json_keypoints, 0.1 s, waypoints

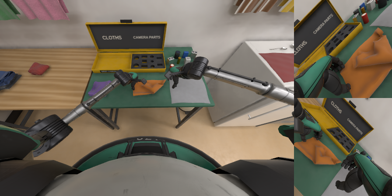R 454 -144 116, -1 0 -100, 97 24 -1, 47, tips 15 16 125, 21 78 125, 4 78 125, -12 79 121, -27 81 109. L 514 84 17, 4 0 -100, -98 17 -4, 52, tips 15 -13 124, 21 -80 125, 4 -80 125, -13 -80 122, -28 -83 109. Base. Head 0 57. Camera 90 0 566, 50 0 -87, 0 -100 0
{"right": {"points": [455.8, -144.0, 236.4, 421.9, -152.3, 116.8, 487.0, -135.9, 116.1], "thumb": [14.9, 16.0, 124.8], "index": [21.0, 77.9, 124.9], "middle": [4.2, 78.4, 125.4], "ring": [-12.4, 79.0, 121.5], "little": [-27.2, 80.8, 109.5]}, "left": {"points": [509.8, 84.1, 136.7, 479.0, 90.4, 15.5, 549.7, 77.8, 18.2], "thumb": [14.7, -13.3, 124.4], "index": [21.0, -79.9, 125.0], "middle": [3.9, -80.4, 125.5], "ring": [-12.6, -80.5, 121.6], "little": [-27.6, -83.0, 109.2]}, "base": [0.0, 0.0, 0.000], "head": [-0.002, 0.998]}

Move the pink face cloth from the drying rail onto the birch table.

{"right": {"points": [455.7, -143.9, 236.2, 421.7, -152.7, 116.6, 487.0, -136.3, 115.8], "thumb": [15.0, 15.7, 124.8], "middle": [3.7, 77.9, 124.9], "ring": [-12.4, 79.2, 121.5], "little": [-27.1, 80.7, 109.5]}, "left": {"points": [509.8, 84.2, 136.2, 482.4, 89.9, 15.1, 546.6, 78.5, 17.6], "thumb": [14.7, -18.3, 124.4], "index": [21.0, -74.9, 125.0], "middle": [3.9, -75.4, 125.5], "ring": [-12.6, -75.5, 121.6], "little": [-27.6, -78.1, 109.1]}, "base": [0.1, -0.4, 0.000], "head": [0.001, 0.998]}
